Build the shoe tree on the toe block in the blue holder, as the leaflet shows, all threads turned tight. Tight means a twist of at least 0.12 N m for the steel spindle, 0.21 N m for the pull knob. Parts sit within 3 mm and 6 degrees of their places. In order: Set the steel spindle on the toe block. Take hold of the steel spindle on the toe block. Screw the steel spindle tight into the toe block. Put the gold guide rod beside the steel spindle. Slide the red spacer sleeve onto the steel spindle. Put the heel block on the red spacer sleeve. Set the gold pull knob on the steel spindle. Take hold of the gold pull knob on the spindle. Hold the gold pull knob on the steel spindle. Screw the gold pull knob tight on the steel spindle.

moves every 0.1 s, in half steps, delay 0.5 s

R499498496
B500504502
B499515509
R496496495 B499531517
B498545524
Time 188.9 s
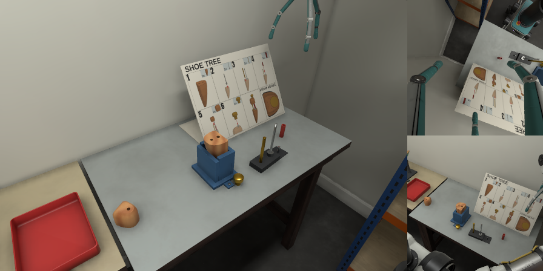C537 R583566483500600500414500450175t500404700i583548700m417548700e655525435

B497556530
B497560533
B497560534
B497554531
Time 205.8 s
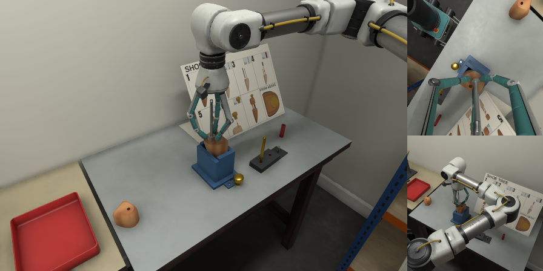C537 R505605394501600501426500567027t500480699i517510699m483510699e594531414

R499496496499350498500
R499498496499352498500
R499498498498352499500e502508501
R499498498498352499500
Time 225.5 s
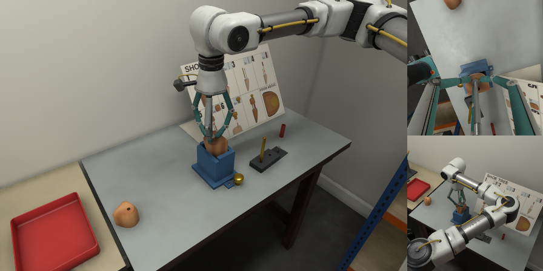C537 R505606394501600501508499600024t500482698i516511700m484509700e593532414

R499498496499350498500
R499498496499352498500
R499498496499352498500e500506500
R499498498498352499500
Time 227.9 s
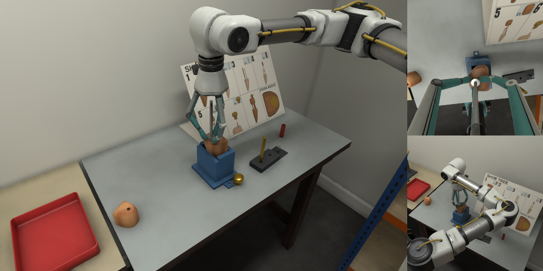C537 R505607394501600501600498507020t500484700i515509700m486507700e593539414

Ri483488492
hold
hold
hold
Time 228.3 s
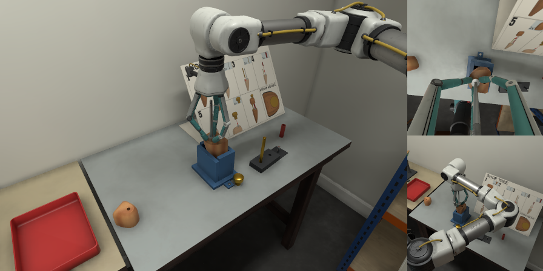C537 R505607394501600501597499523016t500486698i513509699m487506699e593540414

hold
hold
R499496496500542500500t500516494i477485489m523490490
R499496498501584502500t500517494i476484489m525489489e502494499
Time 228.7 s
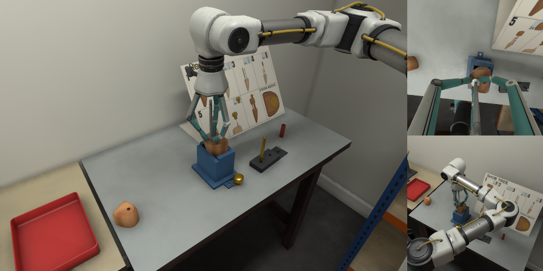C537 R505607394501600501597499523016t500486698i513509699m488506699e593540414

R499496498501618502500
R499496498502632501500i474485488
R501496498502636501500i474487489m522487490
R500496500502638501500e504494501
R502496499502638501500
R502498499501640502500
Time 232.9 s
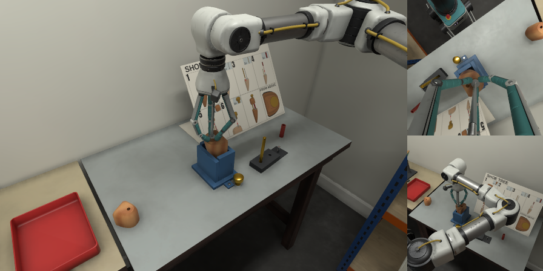C537 R505607394501600501410501544016t500487698i513507698m488509699e594536414

Rt500499500i501501500m498500500
R499496496500490500500t500498500i500501500m498500500
hold
hold
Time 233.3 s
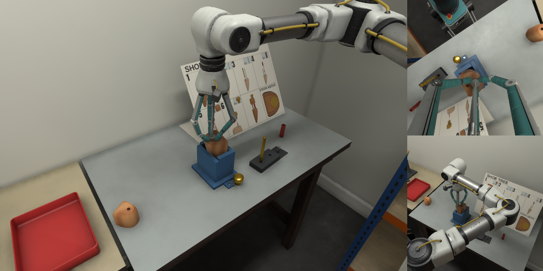C537 R505607394501600501409501542017t500486698i513507698m488509699e594536414

hold
R499480498
R499460498
R499424496
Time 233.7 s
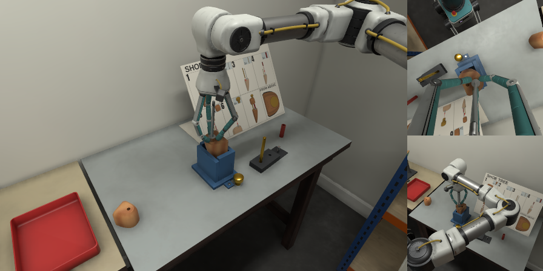C537 R505607394501600500406501533021t500484698i516508699m486510699e594536414

R499394496t500499500m499501500e500446494
R499368496t500498500i501501500m498500500
R498356494t500497500m498500500
R500362494t500498501i502502500m498500500
R505380494500498500500t500501501i498499500m501499500
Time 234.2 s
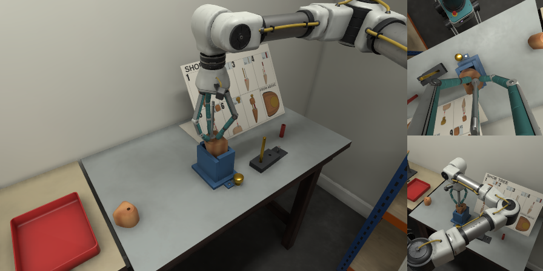C537 R505605394501600500405501532022t500483698i516508699m485510699e594535414

R519414501502492499500t500503501m503498501
R539448505501484498500t500502499i496498499m504497499
R564492512499472498500t500509497i488493496m513492496
R582530517499460498500t500501500i500500501m500499500e588530513
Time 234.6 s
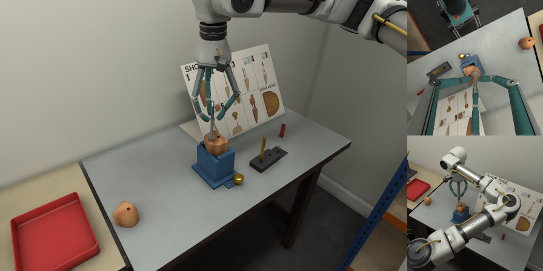C537 R505587394501600501405500532025t500481698i516509699m484510699e593526413

R596562521498448501500m497502501e606548512
R603582521500442500500t500496502
R604594519500438500500
R601602518500436500500
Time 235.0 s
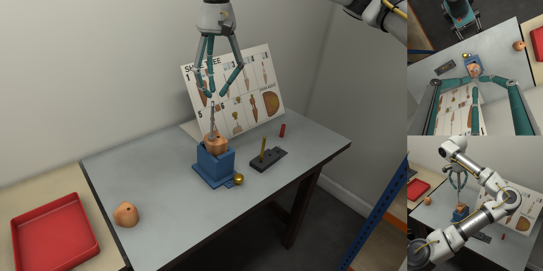C537 R507571394501600501404500529021t500483699i515508699m486508700e594519411

R595604517500438500500
R586600516500440500500
R573592514499452498500
R559582509499466498500
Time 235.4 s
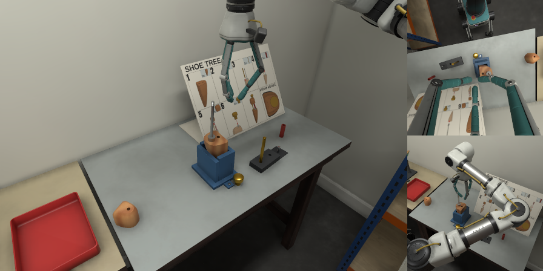C537 R521578398500600501400500505019t500484699i514508700m486508699e609525413

R539564505500480500500
R526548503
R512528498
hold
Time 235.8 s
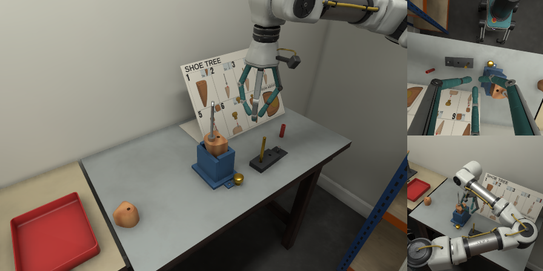C537 R537595401500600501404500471020t500484699i514508700m486508699e627536412

hold
hold
hold
R499516498
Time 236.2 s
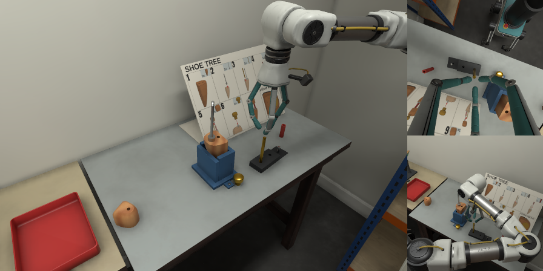C537 R545606402500600500410500456020t500484700i514508700m486508699e636541410

R499536498499500498500
R501568498e504522499
R499592498e504530499
R501604498
R501600498
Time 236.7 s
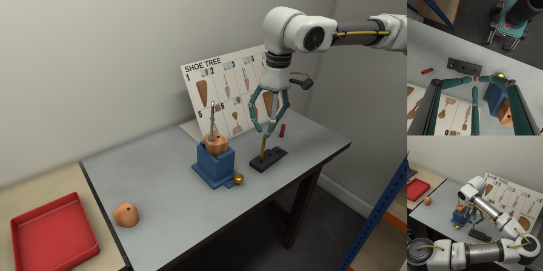C537 R545608403500600500410500456020t500484700i514508700m486508699e636542410

R501580498
R501558498
R499532498
hold
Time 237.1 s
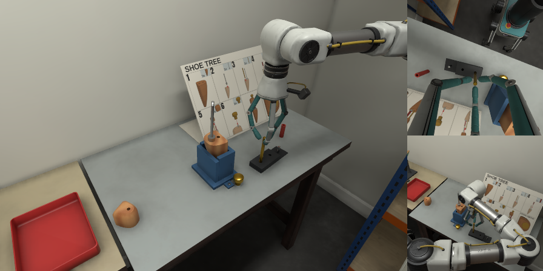C537 R545617403501600500410501456020t500484700i514508700m486508699e636545410

hold
hold
hold
R501498496
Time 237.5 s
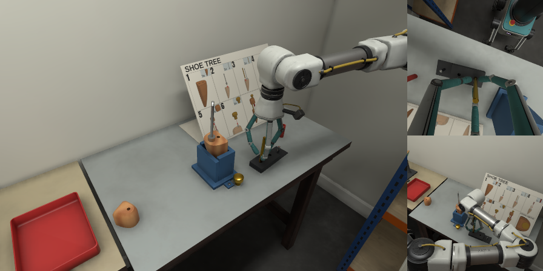C537 R546631403501600500410501456020t500484700i514508700m486508699e636551410

hold
Rt500505500i495497500m503498501
hold
R499498498t500505500i495497500m504498500
Rt500504500i496498500m505497500
Rt500504499i495497498m506497498
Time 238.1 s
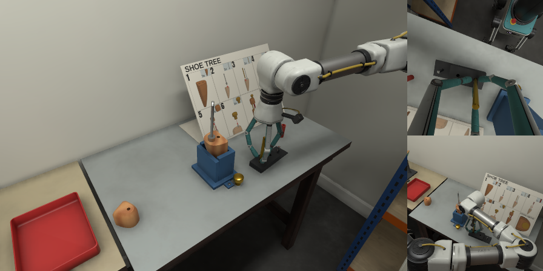C537 R545634403501600500410500456020t500484700i514508700m486508699e636551410

Rt500502500i498499500m502499500
Rt500504499i494497498m505497498
Rt500508497i489494496m510494496
Rt500510496i486492494m513492494
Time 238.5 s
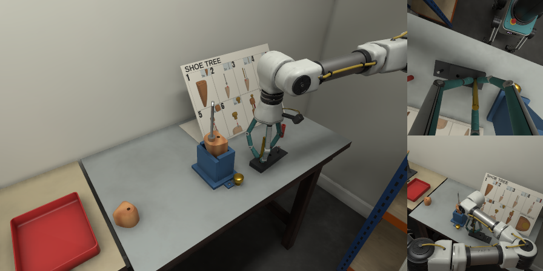C537 R546634403501600500410500456011t500489699i510505700m488507700e636551410

Rt500508497i488493495m511493495
Ri489494495
Ri488494495m511493495
Rt500508497
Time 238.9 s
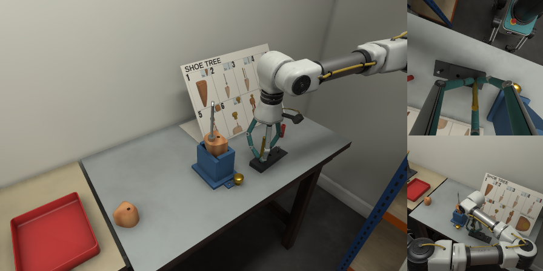C537 R546634403501600500410500456007t500491700i508505700m490506700e636551409

Rm512493495
Rt500509497i487493495
Ri487493494m513492494
hold
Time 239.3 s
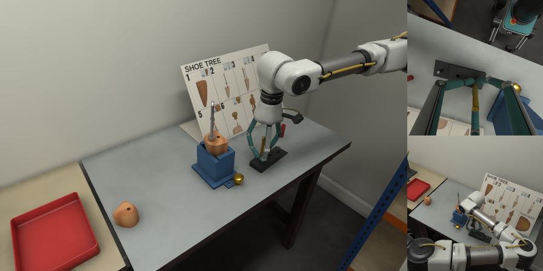C537 R546634403501600500410500456005t500492699i507504700m491505699e636552409

hold
hold
R499498498
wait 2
R499482498
R499462498
R499428498
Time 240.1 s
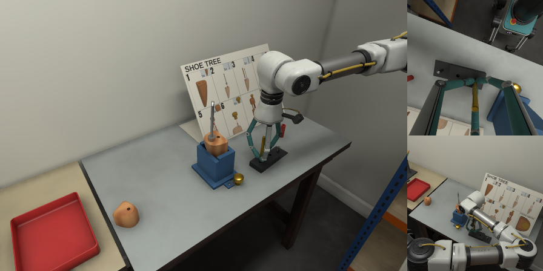C537 R546634403501600500410500456005t500492699i507504699m491505699e636552410

R495402497
R477384494502496501500e485452507
R453380491502492501500
R421386488502488501500
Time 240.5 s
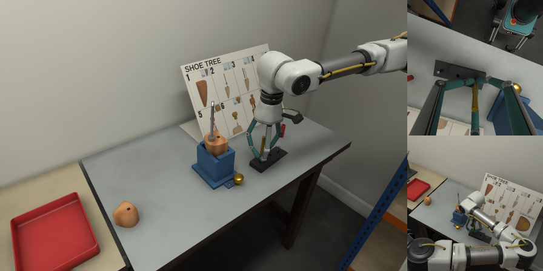C537 R546633403501600500410500456005t500492699i507504699m491505699e636551410

R395398486502488499500
R380416482502486499500
R377430479502488501500
R388448475502488501500
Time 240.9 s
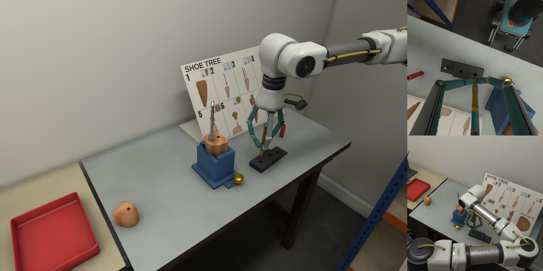C537 R545621403500600500410500456005t500492699i507504699m491505699e636547410

R403462477e407476503
R427478478t500510496i486493494e429488500
R449488482501498502500e454492499
R471494488
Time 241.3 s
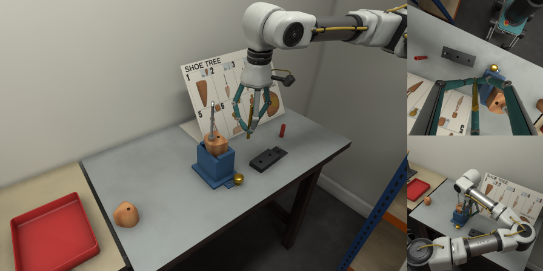C537 R530604402500600502413500450005t500492699i507504699m491505699e621540414

hold
hold
R499498496
hold
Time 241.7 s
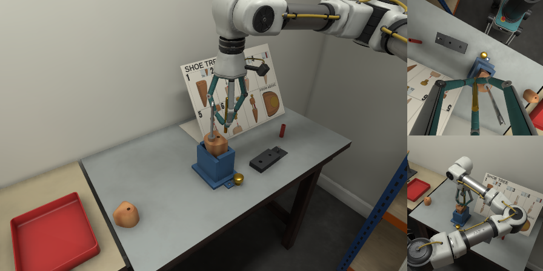C537 R514598398499600502416501446005t500492699i507504699m491505699e604536415

hold
hold
hold
hold
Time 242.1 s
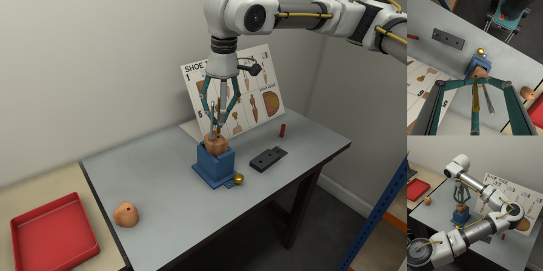C537 R510597397499600502416500445005t500492699i507504699m491505699e600535415

R501500498
R501504496499500502500
R503508495499500504500
R501510496
R501510496
R499510496
R499512496
R499512498
R501512498
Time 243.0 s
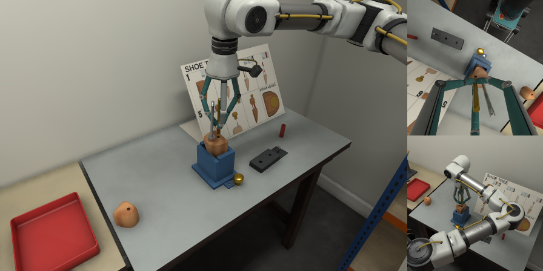C537 R510598397498600502416499445005t500492699i507504699m491505699e601536415

R501512498
R499512496
R499512496
R499512496
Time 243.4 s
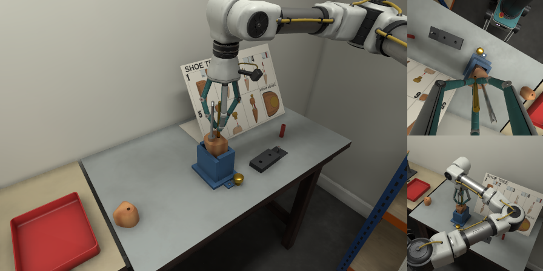C537 R510600397497600502416498445005t500492699i507504699m491505699e602537415

R499512498t500509497i486493494m514492494
R499510498
R499508498
hold
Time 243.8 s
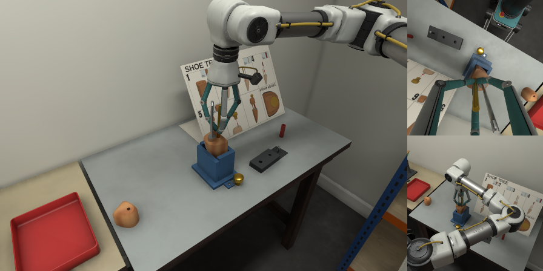C537 R511602397497600502416498445005t500492699i507504699m491505699e602539415

hold
R501500498
hold
hold
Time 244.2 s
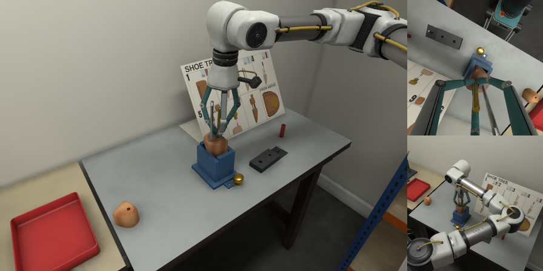C537 R510605397497600502416498445005t500492699i507504699m491505699e602540415

hold
hold
Rt500507498i489495496m511494496
Rt500502500i496498499m504498499
Rt500499500i501500500m499500500
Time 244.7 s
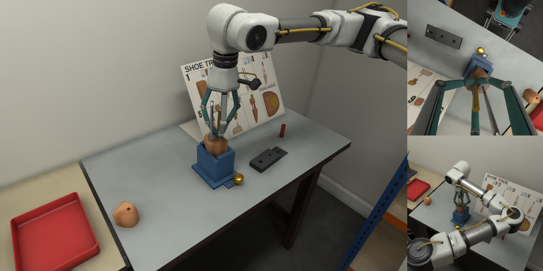C537 R510606397497600502416498445005t500492699i507504699m491505699e602540415

Rt500499500i501501500m499501500
Rt500498500i502501500m498501500
Rt500498500i502501500
Rt500495500i505503500m496502500
hold
Rt500496500m498501500
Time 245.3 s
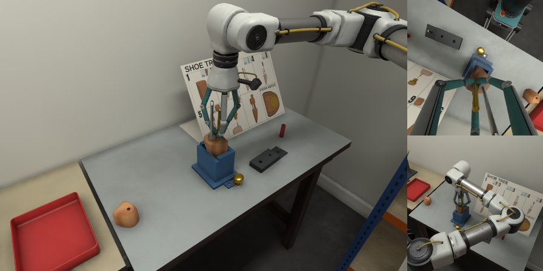C537 R510606397497600502416498445007t500491699i508505700m490506700e602540415

hold
R499494496
R499478496
R501456496
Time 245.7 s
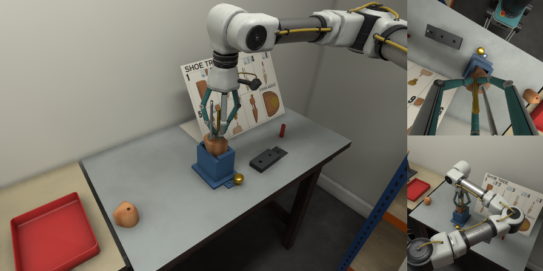C537 R511606397497600502416498445013t500488699i510506700m488507700e602540415

R501422498
R503390495e501446496
R505368494e500436494
R505364494e500430492
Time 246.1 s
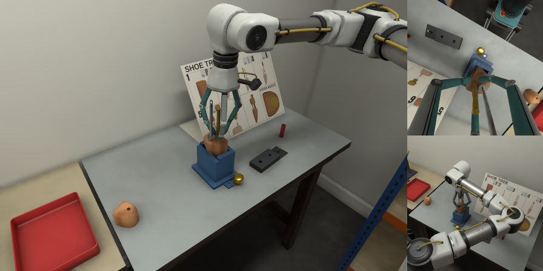C537 R511606397497600502416498445019t500484699i514508700m486509700e602540415

R507378496e498446492
R510402499t500497500i503501500m498501500e502456493
R527436513500498500500t500496500
R547470530500496500500m498501500
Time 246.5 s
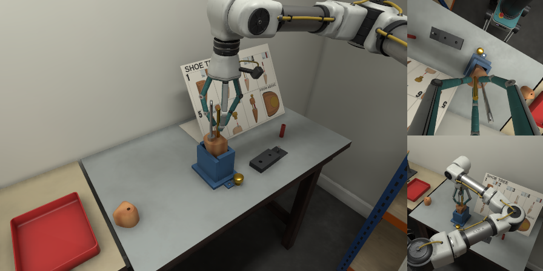C537 R511596397496600502416498445019t500484699i514508700m486508700e602536415

R574506553499492498500
R594536570499488498500
R608560580499484498500
R613572583499480498500e622550488
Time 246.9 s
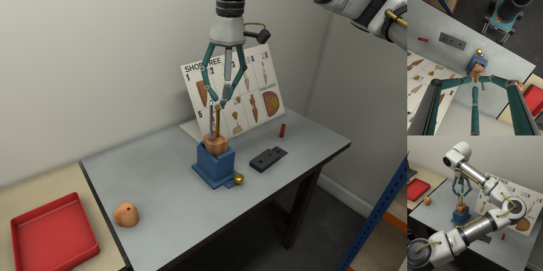C537 R512577397496600502416498445020t500484699i514508700m485509700e601526413

R613580583501480498500e618546481
R611584584501480496500
R610588582501480496500
R610592580501478496500
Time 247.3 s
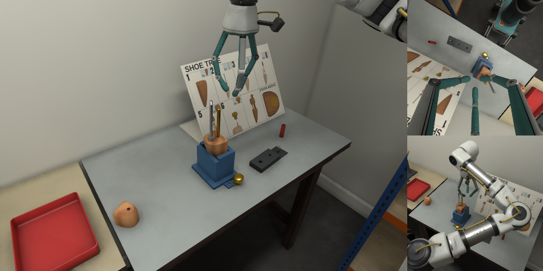C537 R521575404497600502418498442026t500480699i517509700m484510700e611527414

R608594580501478498500
R605596579501480498500
R600598576501480498500
R594600570501482498500
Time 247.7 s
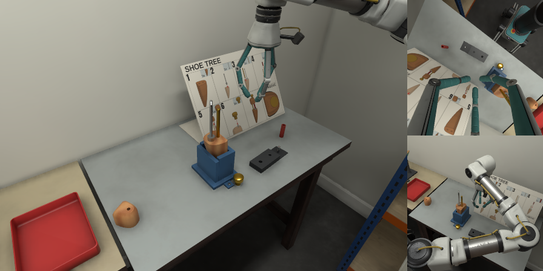C537 R539587418497600501425499434026t500480699i517509700m484510700e630535411

R580594557501486498500
R564584546
R542566529
R524548516
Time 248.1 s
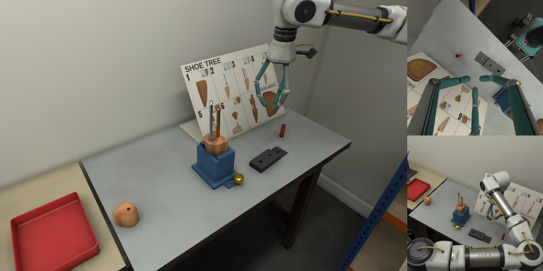C537 R556603431499600500433499426026t500480699i517509700m484510700e645542406

R510528505
hold
hold
hold
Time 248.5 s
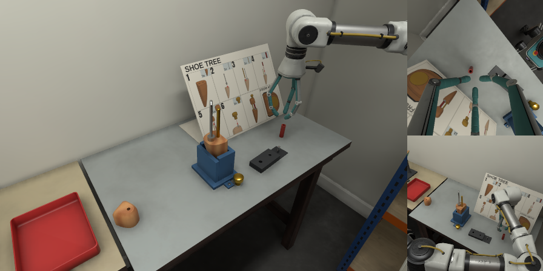C537 R570618441500600500439500420026t500480699i517509700m484510700e653546402

hold
R499516496
R499532496
R499544496e500506500
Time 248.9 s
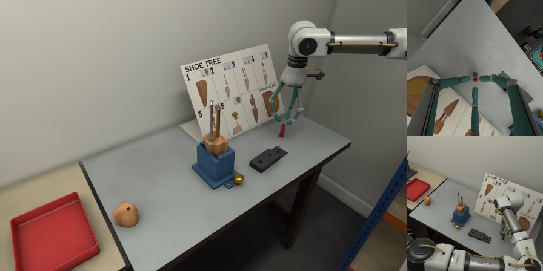C537 R573625443500600500440500420026t500480699i517509700m484510700e655547401

R499540498e500506500
R501528498e500504500
hold
hold
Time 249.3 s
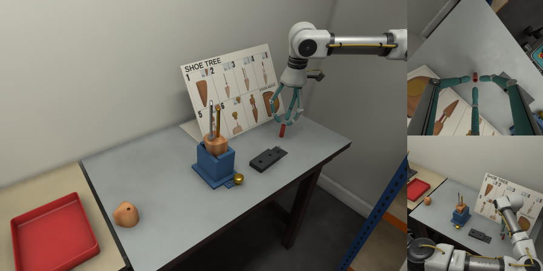C537 R573626443500600500440500420026t500480699i517509700m484510700e655547401

hold
hold
Rt500502500i497498500m503498500
Rt500504500i495497500m505497500
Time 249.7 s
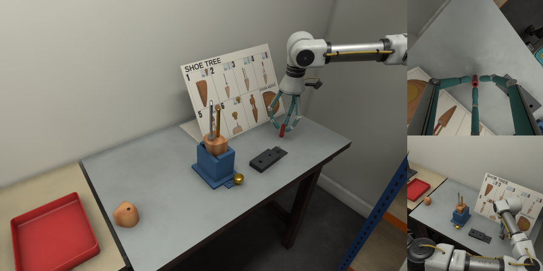C537 R573633443500600500440500420026t500480699i517509700m484510700e654548401

Rt500504500i495497500
Rt500504501i496498500m504498500
Rt500504501
Rt500501499i496498498m504498498
Rt500504497i491495496m508495496
Rt500507496i488493495m512493495
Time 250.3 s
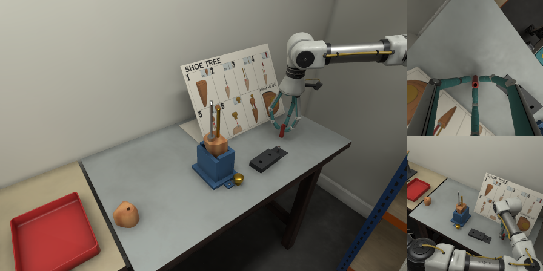C537 R573633443500600500440500420021t500482699i514508700m486508700e654548401

Rt500509497i487494495m512494495
Ri487494495
Ri487493495m512494496
hold
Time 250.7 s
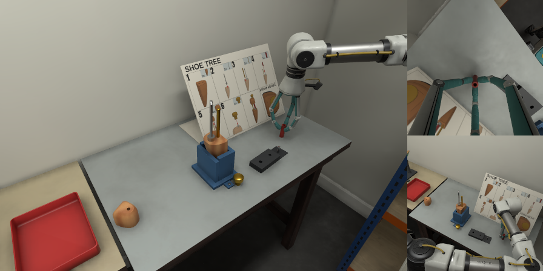C537 R573633443500600500440500420013t500486700i511506700m489507700e654548401

hold
R497480497
R494460493500498500500
R480430483500494500500
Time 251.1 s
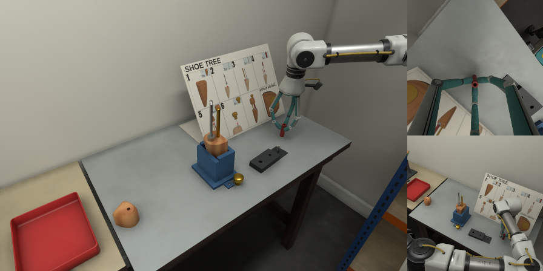C537 R573633443500600500440500420011t500487698i510505699m490505699e654548401

R464406471500490500500
R441390455500482500500
R424384443500474500500e457476523
R413386434499468498500i487492495m513495495e444470529
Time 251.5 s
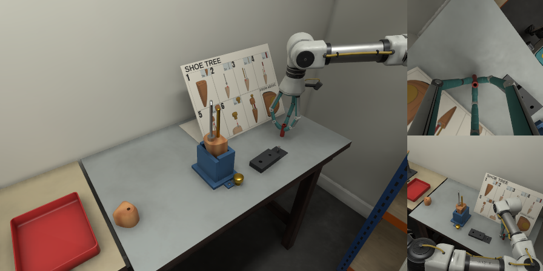C537 R573633443500600500440500420010t500487698i510505699m490505699e654548401

R408390430499466498500e433468533
R403394427499466498500e421466534
R400398426499466498500
R400398424500466500500
